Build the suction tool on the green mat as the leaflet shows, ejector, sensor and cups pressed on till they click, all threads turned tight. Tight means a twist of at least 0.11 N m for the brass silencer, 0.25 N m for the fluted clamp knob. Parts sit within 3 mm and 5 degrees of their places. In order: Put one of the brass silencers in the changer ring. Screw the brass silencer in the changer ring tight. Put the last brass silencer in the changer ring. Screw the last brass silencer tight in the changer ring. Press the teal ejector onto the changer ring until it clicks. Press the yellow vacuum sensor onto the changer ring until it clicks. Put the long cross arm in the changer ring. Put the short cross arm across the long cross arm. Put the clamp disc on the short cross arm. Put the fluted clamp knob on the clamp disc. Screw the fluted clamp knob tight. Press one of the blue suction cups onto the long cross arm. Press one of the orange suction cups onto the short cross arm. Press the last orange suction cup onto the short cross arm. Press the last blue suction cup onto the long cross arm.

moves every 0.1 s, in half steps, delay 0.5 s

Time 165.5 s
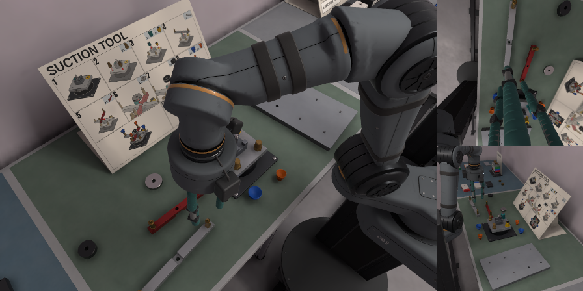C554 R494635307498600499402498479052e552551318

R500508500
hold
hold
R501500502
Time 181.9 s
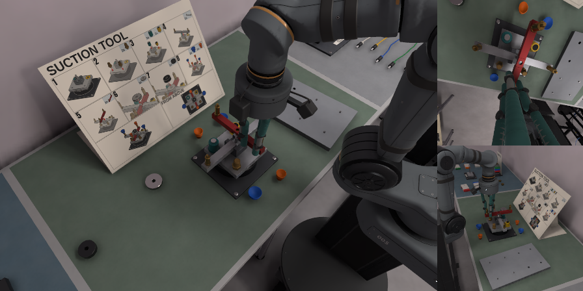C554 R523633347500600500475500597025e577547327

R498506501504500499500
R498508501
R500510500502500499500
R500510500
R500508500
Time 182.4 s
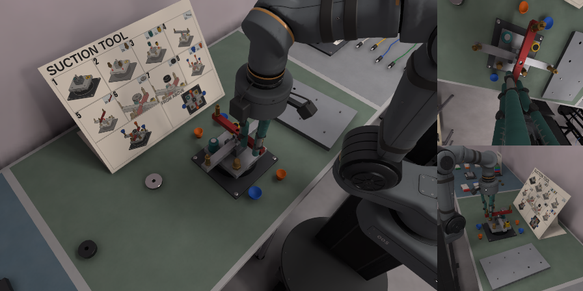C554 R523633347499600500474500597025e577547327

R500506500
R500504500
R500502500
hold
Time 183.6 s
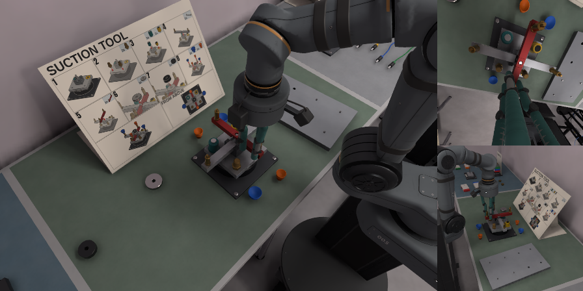C554 R523637347500600502474498597025e575547327

R497500497
R499500496
R501502498
R504502499
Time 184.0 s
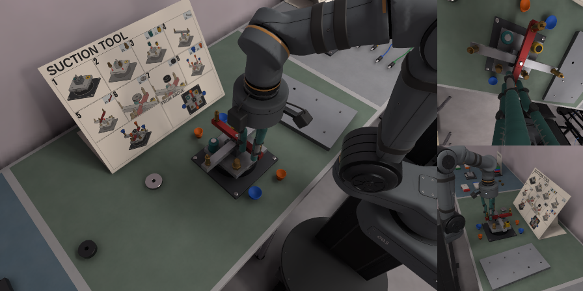C554 R523638347500600502474498597025e574547327

R505502503
R504504505
R500506506
R497506503
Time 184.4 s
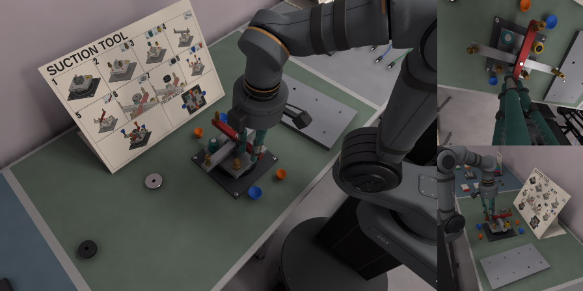C554 R523639347500600502475498597025e575547327

R496504501
R496504499
R497502497
R499500496
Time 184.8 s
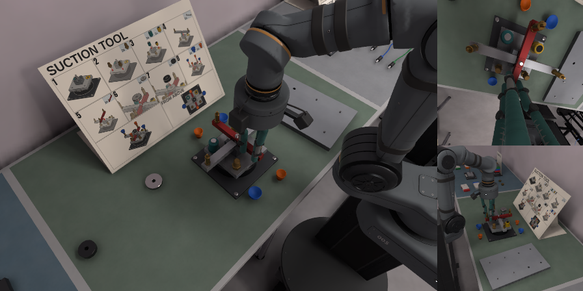C554 R523640347500600502474499597025e574547328

R501500498
R504500499
R504500501
R504500505
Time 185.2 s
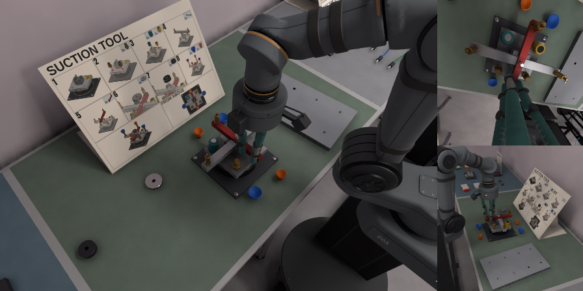C554 R523640347501600502475498597025e573547327

R502500506
R497500505
R495500504
R498502501
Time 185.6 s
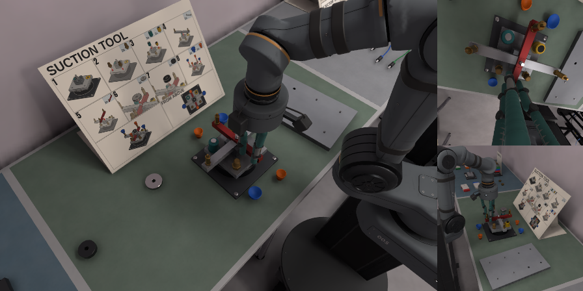C554 R523641347500600502474498597025e574547327

R500502500
R500502500
R500500500
hold
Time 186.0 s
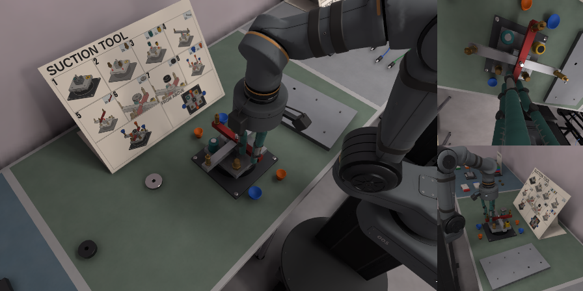C554 R523641347501600502474499597025e573547328

hold
R500502500
R500504500
R500504500
R500504500
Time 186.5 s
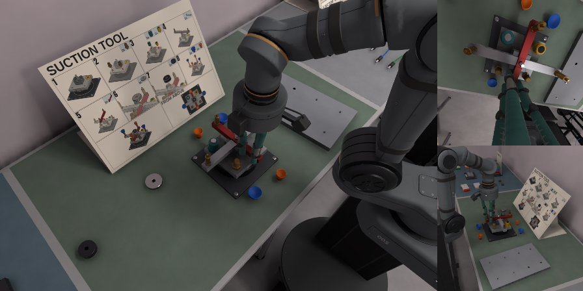C554 R523641347500600502474498597025e574547327

hold
hold
R500500500
hold
hold
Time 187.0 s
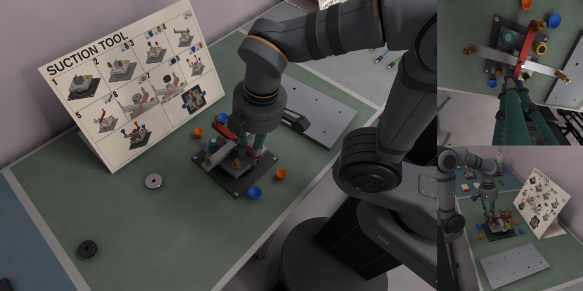C554 R523642347500600502474498597025e573547328

hold
R500500500500500500510
hold
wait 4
R500492500
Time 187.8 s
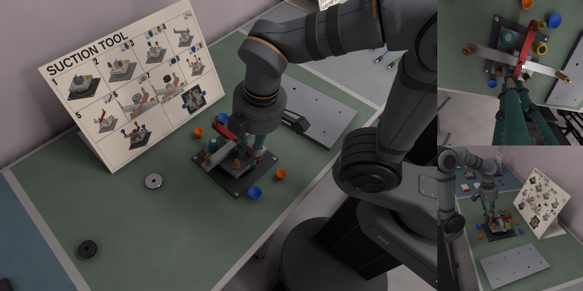C554 R523642347500600502474498597027e573547328

R500480500
R500462500
R498450501
R487448499496504501500
R475454499488510503540
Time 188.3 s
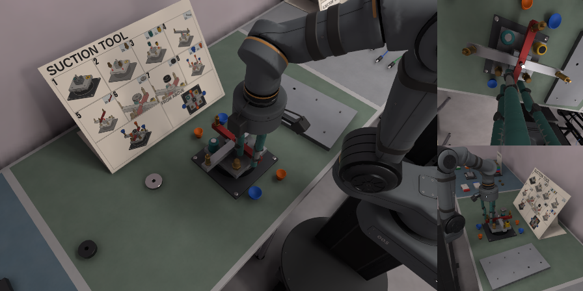C554 R523642347500600502474498597035e573547327

R454468499481516507540
R435484500474522510540
R423494499468526511540
R418498498463528510535
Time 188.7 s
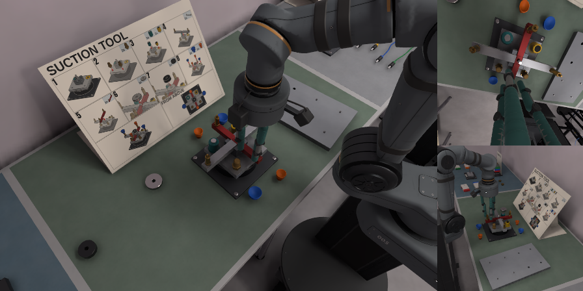C554 R522634347500600502475498597035e576547327

R416500499462528511500
R415500499462528511500
R415498499461528509500
R414498497460528507500
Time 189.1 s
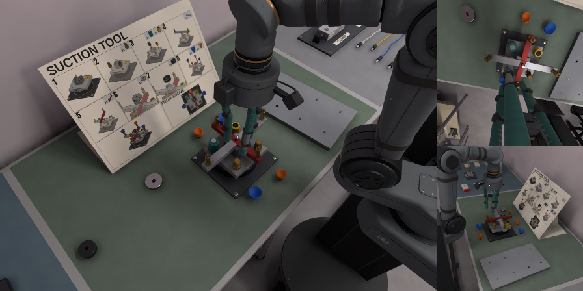C554 R512627346494599487487512598052e567548334

R416502499460526505500
R419508500459524503500
R427528500463522502500
R437548499470520502500
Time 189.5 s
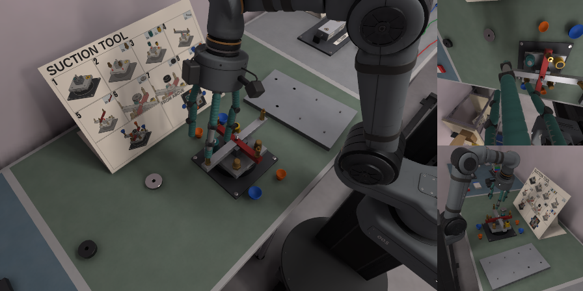C554 R494627346483591462505539592082e554553346

R449570498476516503500
R462582498482512501500
R472580497488508501500
R480568497492506502500
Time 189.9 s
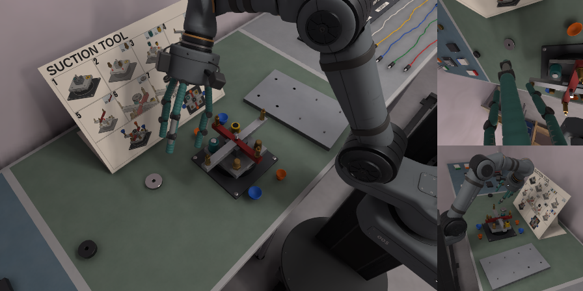C554 R476628345474577441519564575082e542563357

R490546494
R495526495
R497510497
R500504500
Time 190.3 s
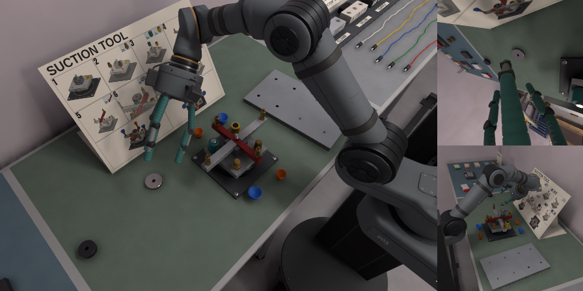C554 R467643345469566431526575561082e533574364

hold
hold
hold
R497504497500500500480
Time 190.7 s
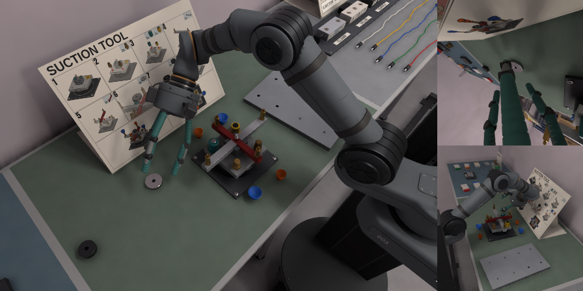C554 R464651343467564430526577558082e531578365

R494510493
R491520490
R488524489
R488524487
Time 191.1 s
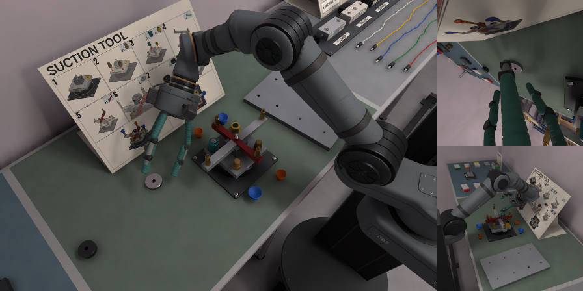C554 R464651344467564431526577558082e531577364

R490520486
R495514489
R498508494
R499504498
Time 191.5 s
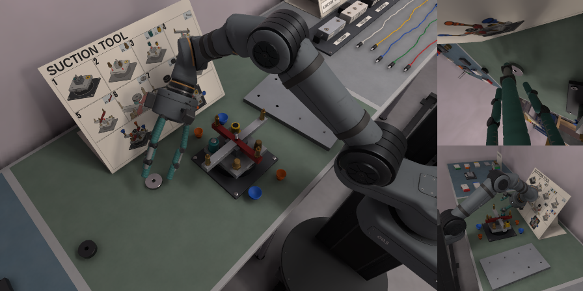C554 R462655342467564430526577558062e529580364

hold
R500502500499500498460
R500502500499500498460
R500502500500500500460
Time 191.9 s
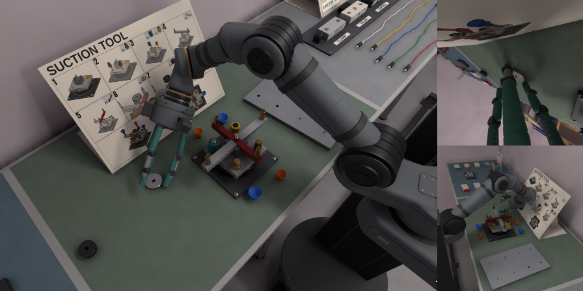C554 R461658339467564430526577558062e527581363

R499502498500500500460
R499500498500500500460
R500500500500500500460
R500500500500500500460
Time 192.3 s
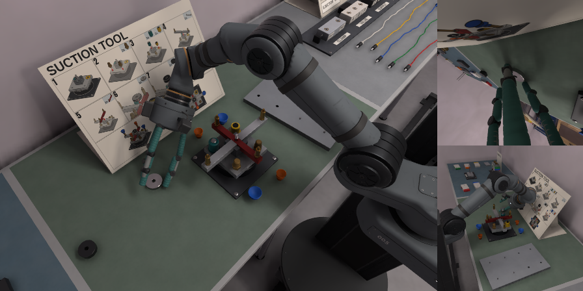C554 R461658340467564430526577558055e527581363

hold
hold
hold
hold
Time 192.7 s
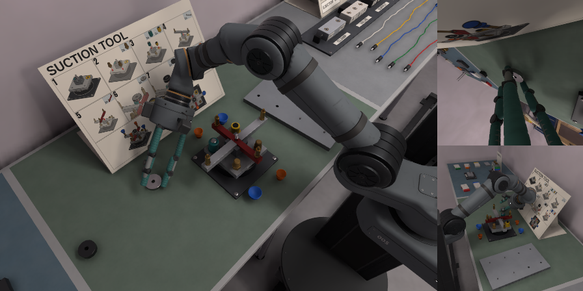C554 R461658339467564430526577558050e527581363

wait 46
R500490500
R502476499
R505452503
R509430504500502500500
R516410506
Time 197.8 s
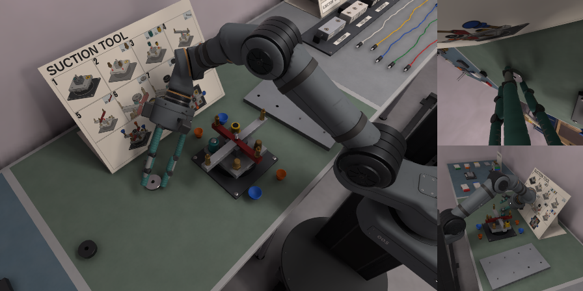C554 R461658339467564430526577558049e527581363

R523398506498502501500
R529400508498504499500
R539412512499506498500
R557434517500508500500
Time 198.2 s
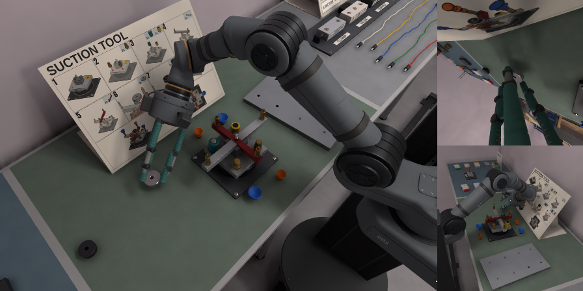C554 R462649340466564431527577558049e530576361

R576458524498510501500
R592478530498514499500
R603494533499516498500
R607500534499516498500e586466496
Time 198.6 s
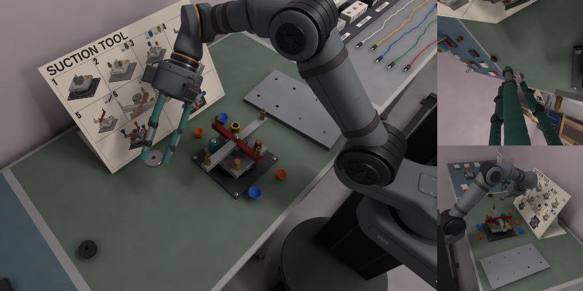C554 R468628342464565433529576557049e540565358

R607502532498514499500
R601504534497512497500
R589508529499512496500
R566516521499508498500
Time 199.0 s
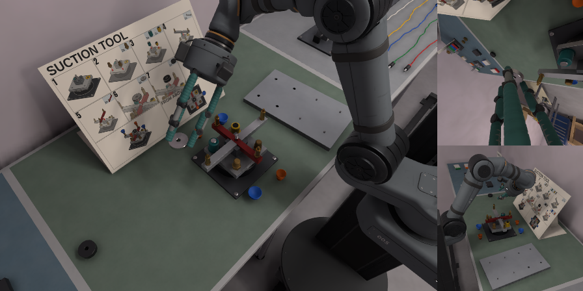C554 R487623348455564438535577554049e558554355

R543522513499504498500
R519522507499502498500
R505516503
R500508500
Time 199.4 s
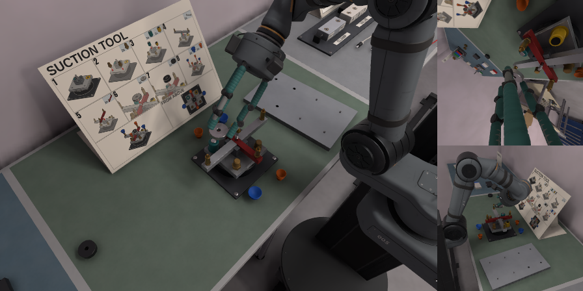C554 R508624354449564443541577549049e574549354

R500502500
hold
hold
hold
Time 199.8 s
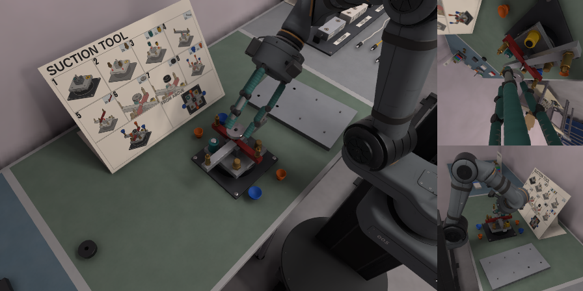C554 R514628356448564444543577547049e576549355

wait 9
R502502501
R503506503
R503508503
R503510503
R502512501
R502512501
R500508500
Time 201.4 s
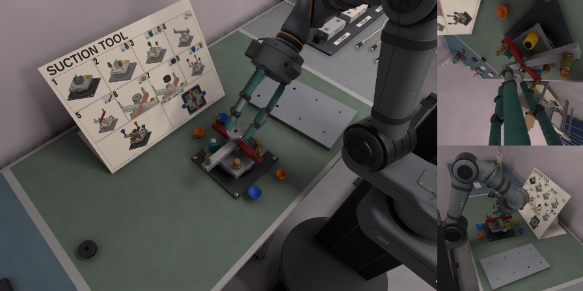C554 R514629357448564444543577548049e576549356

R498506501
R500502500
R500500500
hold
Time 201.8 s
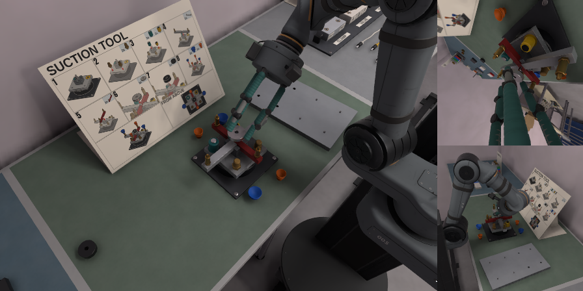C554 R514631357448564444543577548049e575550357

hold
hold
hold
R500502500
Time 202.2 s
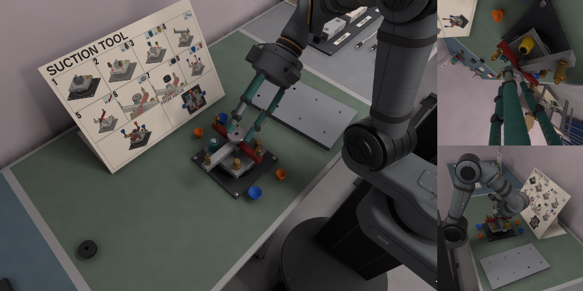C554 R514632357448564444543577548049e575550357

R500506500
R500510500
R500512500
R500514500
R500512500
R500510500
R500506500
hold
